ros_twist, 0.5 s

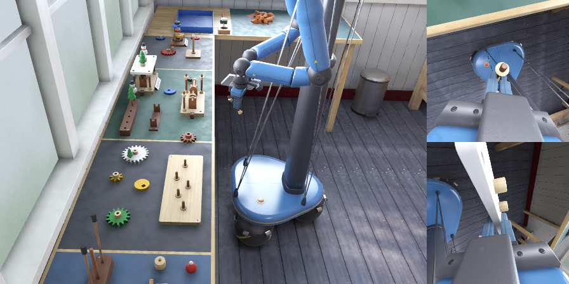R 172 -284 801, -7 -55 -83, 11 -84 54, 16. L 257 114 865, 1 -22 -97, -39 -90 20, 8. Base. Camera 398 1642 1774, -2 -80 -59, -100 0 3

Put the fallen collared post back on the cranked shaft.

right_twist: {linear: {x: 0.011, y: -0.085, z: 0.041}, angular: {x: -0.61, y: -0.18, z: -0.18}}
right_gripper: {position: 0.000}
left_twist: {linear: {x: 0.173, y: 0.047, z: 0.112}, angular: {x: -0.30, y: -0.55, z: -0.58}}
left_gripper: {position: 0.000}
cmd_vel: {linear: {x: 0.000, y: 0.000}, angular: {z: 0.000}}
